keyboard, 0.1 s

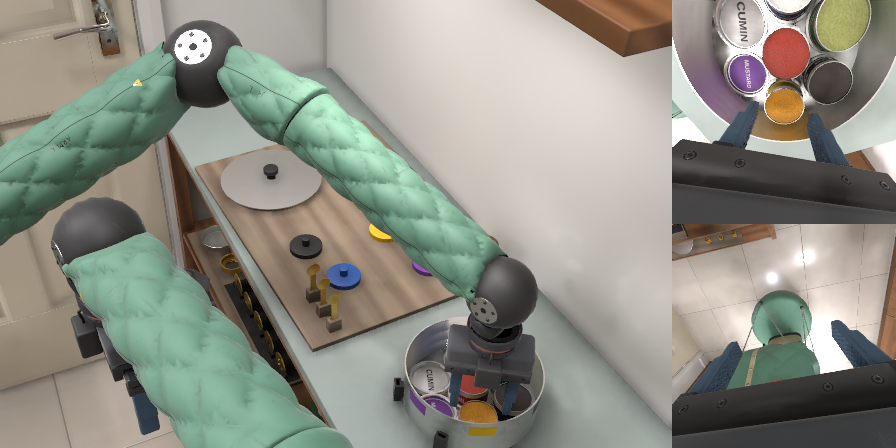R -223 714 586, 0 100 0, 45 0 -89, 110. L 207 898 709, 0 100 0, 98 0 -19, 61. Base. Camera 975, 0 63 77, 100 -1 0

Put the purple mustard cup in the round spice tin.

L> a6 r10 w17 e2
